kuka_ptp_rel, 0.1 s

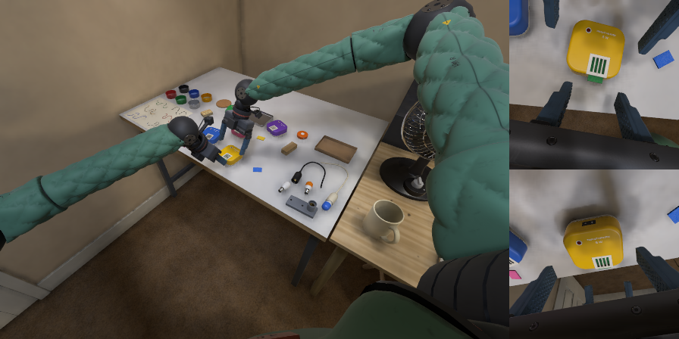R joints 104 40 -126 97 -58 51 98, 793 -166 819, -11 37 -92, -87 -48 -9, 104. L joints 64 28 -77 106 60 -67 14, 747 -98 809, 25 -44 -87, -87 -48 0, 56. Torso joints 616. Camera 140 -28 1375, 65 -23 -73, -33 -94 0

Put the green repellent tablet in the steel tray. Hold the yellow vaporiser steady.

R: PTP_REL {A1 -0.91, A2 0.74, A3 1.04, A4 -0.43, A5 1.33, A6 0.17, A7 -1.73}
